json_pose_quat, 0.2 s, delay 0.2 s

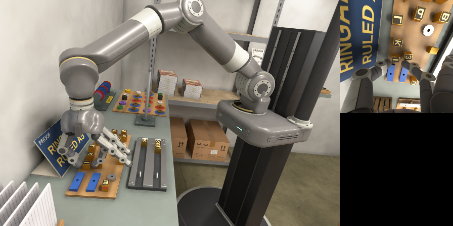R 703 65 45, -4 2 -100, -97 25 4, 26, tips 0 -26 176, 30 123 158, 0 24 178, -30 125 157. Base. Camera 726 636 463, -40 -83 -39, -91 38 13
{"arm": {"position": [0.703, 0.065, 0.045], "rotation": [0.010, 0.614, -0.789, -0.018], "gripper": 0.026, "thumb": [0.000, -0.026, 0.176], "index": [0.030, 0.123, 0.158], "middle": [0.000, 0.024, 0.178], "ring": [-0.030, 0.125, 0.157]}, "base": [0.000, 0.000, 0.000]}

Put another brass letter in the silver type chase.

{"arm": {"position": [0.700, 0.058, 0.040], "gripper": 0.020, "thumb": [0.000, -0.024, 0.175], "index": [0.030, 0.125, 0.156], "middle": [0.000, 0.021, 0.177], "ring": [-0.030, 0.125, 0.156]}}
